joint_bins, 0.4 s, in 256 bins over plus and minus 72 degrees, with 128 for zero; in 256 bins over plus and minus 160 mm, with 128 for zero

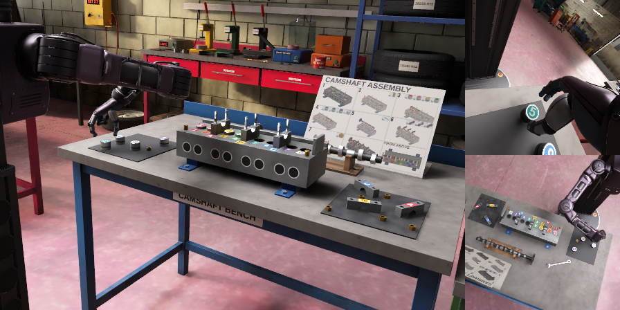R joints 75 33 -89 97 112 -70 -65, 405 -16 54, -4 -3 -100, -54 84 0, 50, tips 13 8 104, 20 71 105, 5 71 106, -8 34 55, -18 33 49. Torso joints 643. Base. Camera -723 -892 445, 89 34 -31, 37 -93 5

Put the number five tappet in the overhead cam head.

126 128 127 127 127 129 127 125 128 133 128 128 123 128 128 124 127 128 128 128 128 128 128 128 128 128 128
